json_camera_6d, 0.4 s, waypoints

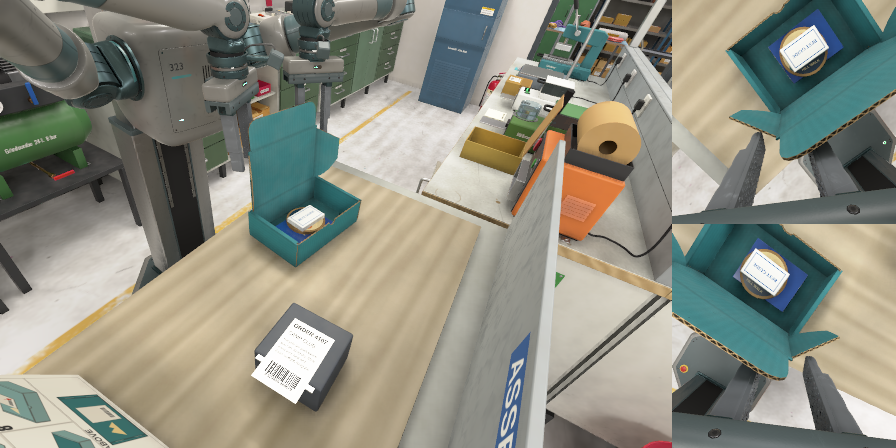R -191 -135 716, -2 79 62, -20 60 -77, 47. L -58 -228 851, -6 82 57, -91 19 -36, 47. Base. Camera 584, 12 -76 -64
{"right": {"position": [-0.191, -0.135, 0.716], "rotation": [0.979, 0.143, -0.147, -0.204, 0.602, -0.772], "gripper": 0.047}, "left": {"position": [-0.058, -0.228, 0.851], "rotation": [0.408, 0.543, -0.734, -0.911, 0.193, -0.364], "gripper": 0.047}, "base": [0.000, 0.000, 0.000]}

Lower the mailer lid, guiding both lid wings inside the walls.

{"right": {"position": [-0.161, -0.130, 0.719], "rotation": [0.976, 0.150, -0.158, -0.218, 0.650, -0.728], "gripper": 0.047}, "left": {"position": [-0.051, -0.206, 0.830], "rotation": [0.417, 0.540, -0.732, -0.901, 0.139, -0.411], "gripper": 0.047}, "base": [0.000, 0.000, 0.000]}
